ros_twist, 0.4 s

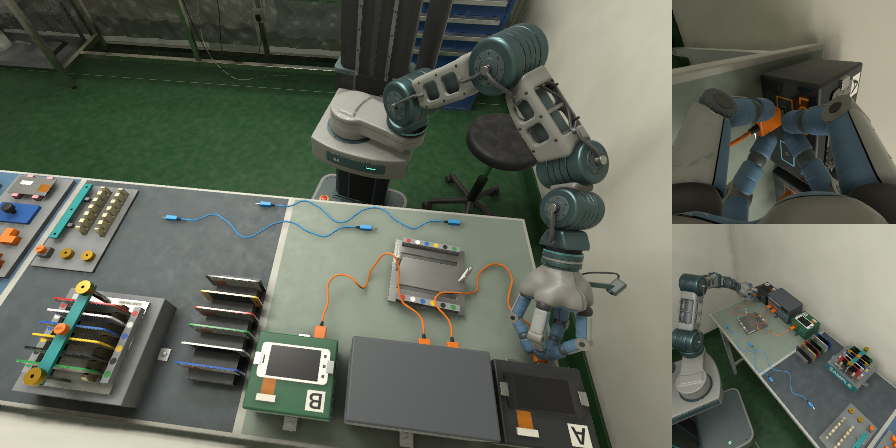R 574 535 63, 74 18 -65, 59 -63 51, 19, tips 0 -25 157, 10 0 151, 0 13 152, -24 0 157. Base. Camera 822 217 689, -51 -18 -84, -34 94 0

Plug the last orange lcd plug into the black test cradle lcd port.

twist: {linear: {x: 0.018, y: 0.005, z: -0.001}, angular: {x: 0.00, y: 0.00, z: 0.00}}
gripper: {position: 0.004}
thumb: {thumb_x: 0.000, thumb_y: 0.004, thumb_z: -0.002}
index: {index_x: 0.000, index_y: 0.000, index_z: 0.000}
middle: {middle_x: 0.000, middle_y: 0.000, middle_z: 0.000}
ring: {ring_x: 0.004, ring_y: 0.000, ring_z: -0.003}
cmd_vel: {linear: {x: 0.000, y: 0.000}, angular: {z: 0.000}}
